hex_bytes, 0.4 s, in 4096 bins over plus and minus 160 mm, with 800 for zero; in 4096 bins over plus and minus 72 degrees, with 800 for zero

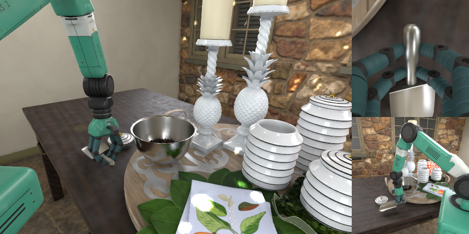R -228 395 580, 3 99 -11, -70 -5 -71, 15, tips 18 -14 145, 18 17 145, -18 13 146, -18 -12 146. Camera 449, 1 37 93, 100 -3 0

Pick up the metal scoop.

81685256E800800800FEE800800800800800800800800800800800800
